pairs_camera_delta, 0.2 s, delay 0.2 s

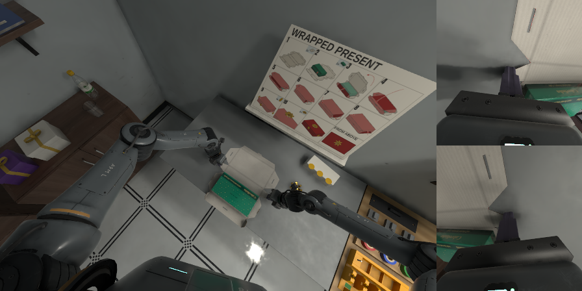R 282 285 831, -20 24 95, 79 61 2, 0. L 11 108 904, 20 50 84, 79 42 -45, 0. Base. Camera 891, 0 -38 -92

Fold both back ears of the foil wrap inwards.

R: position x=-3 y=-3 z=-2 rotation rx=+5.6 ry=-6.9 rz=+2.8 grip=+1 | L: position x=+1 y=+0 z=-4 rotation rx=-5.6 ry=+6.9 rz=-2.9 | base forward=+0 left=+0 turn_left=+0.0
